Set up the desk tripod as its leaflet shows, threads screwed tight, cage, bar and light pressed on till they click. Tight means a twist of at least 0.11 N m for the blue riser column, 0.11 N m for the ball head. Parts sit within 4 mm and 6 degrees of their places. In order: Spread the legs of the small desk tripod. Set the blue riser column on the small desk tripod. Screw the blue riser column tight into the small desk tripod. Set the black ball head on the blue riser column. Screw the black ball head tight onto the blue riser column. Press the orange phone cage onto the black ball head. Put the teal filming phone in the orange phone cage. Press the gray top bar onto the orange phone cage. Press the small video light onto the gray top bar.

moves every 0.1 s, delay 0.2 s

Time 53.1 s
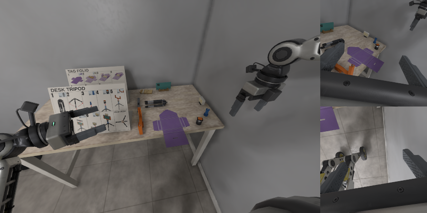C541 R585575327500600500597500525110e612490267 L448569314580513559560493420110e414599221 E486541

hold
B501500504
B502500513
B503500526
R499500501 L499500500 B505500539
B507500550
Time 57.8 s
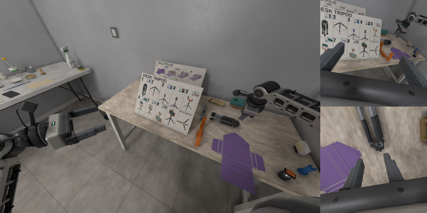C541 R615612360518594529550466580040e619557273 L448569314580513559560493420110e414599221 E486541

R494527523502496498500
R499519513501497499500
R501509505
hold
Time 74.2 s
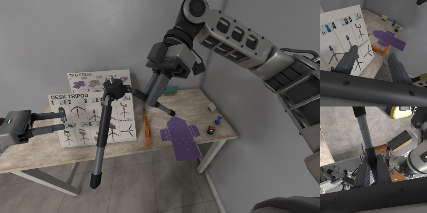C541 R497538294457568441559472424015e585529313 L411576314572540556561500421060e394584222 E486541

R524516508499482501500 L493507495490489510500
R525518510499482501500 L494507495489489510500e492492491
R525518510500482500500 L494507494489489510500
R524518511500481500500 L494507493489489510500
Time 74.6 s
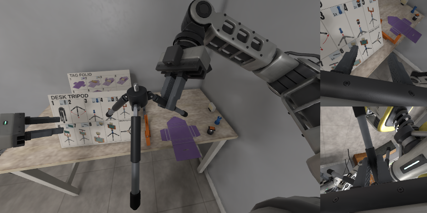C541 R508544296473567431577472443015e586534312 L408579311554559560574499433060e390580216 E486541

R522518513500481500500 L493507493489489509500
R521518514500482500500e496500502 L494507493488489508500
R519517514500482500500e497488502 L495507493487489508500
R518516514500481501500e497472502 L495506493488489507500e494491503
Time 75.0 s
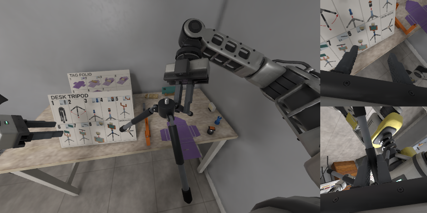C541 R518552302494567426590471466015e584536313 L405582308535576555585500447060e386575215 E486541

R517516515500481501500e494462501 L496504494491491505500e495491505
R516515516500482501500e489461501 L498503496493494503500
R515514516500482500500e485467501 L499501498496497502500
R514514516500482500500e482473501
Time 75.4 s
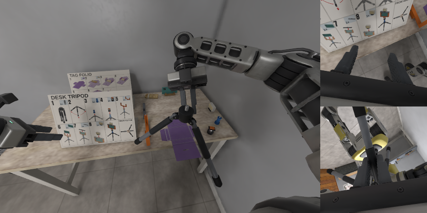C541 R525559308514567427596472493015e581522314 L403584306522585547591500459060e383571217 E486541

R514514517500482500500e480479502
R513514518500482501500e480483502 L500500500
R512514518500481501500e478488503
R510514518500481500500e479494503
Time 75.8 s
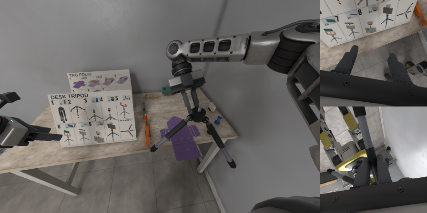C541 R531565316533567434594472519015e572512314 L403584306521586546591500459060e383571217 E486541

R509513518500481500500e482498503
R509513518500482500500e484500503
R508513519500482500500e484499502
R507513520499482500500
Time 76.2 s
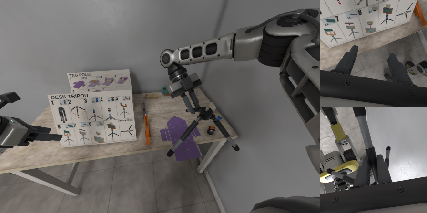C541 R536571324551568446585472545015e564511316 L403584306521586546591500459060e383571217 E486541

R506512520499481500500
R506513520500481500500
R505512521500482500500
R504512522500482500500
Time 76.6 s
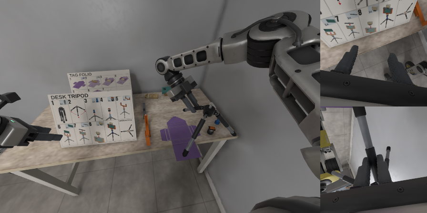C541 R538577333564568463569472567015e559513317 L403584306521586546591500459060e383571217 E486541

R503512523500482500500
R502513523500482500500e489503501
R501513523500482500500
R500512524500481500500
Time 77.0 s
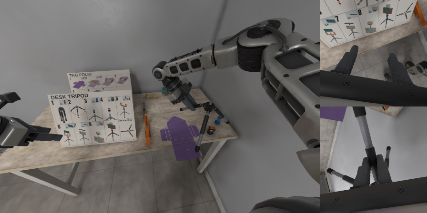C541 R540583343571568481548473583015e555515317 L403584306521586546591500459060e383571217 E486541

R499513524499482500500
R498513525500482499500
R497513526500482499500
R496513526500481500500
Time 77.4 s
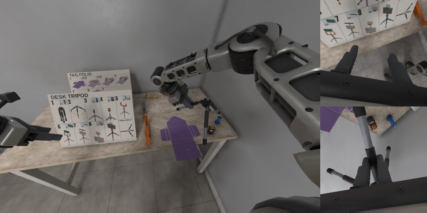C541 R539589354574568502523473594015e552518318 L403584306521586546591500459060e383571217 E486541

R495514527500482500500
R495513526500483500500e500516503
R496508516500489500500e503512502
Re502505501
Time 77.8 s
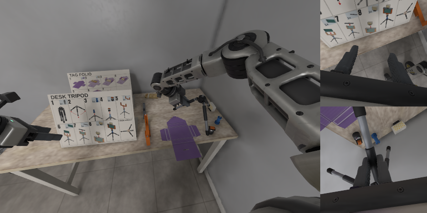C541 R538594364571568519499473596015e551522319 L403584306521586547591500459060e383571217 E486541

R500499500
hold
R500501502500499499500
R496507512500493499500
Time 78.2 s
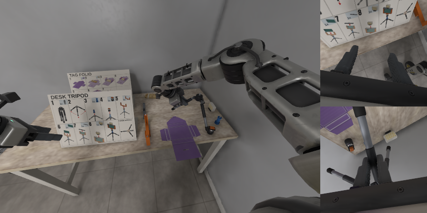C541 R537596367569568524493473596015e552524319 L403584306521586547591500459060e383571217 E486541

R492513524500486499500e497516501
R489516531500482499500e500524501
R488519532500481500500e498523500 Le501501501
R487521533500481500500
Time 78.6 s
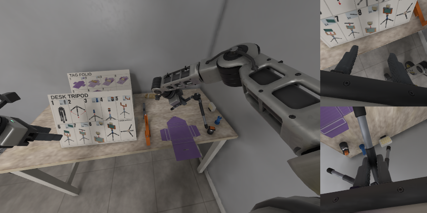C541 R534601376565567536476473593015e550530319 L403584306521586546591500459060e383571217 E486541

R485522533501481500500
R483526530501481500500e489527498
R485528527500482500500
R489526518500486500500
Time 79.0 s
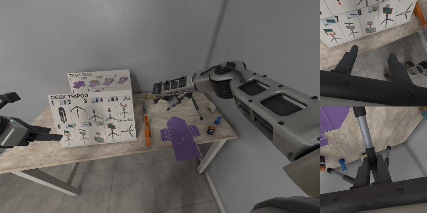C541 R529609388554568551454473584015e547540319 L403584306521586546591500459060e383571217 E486541

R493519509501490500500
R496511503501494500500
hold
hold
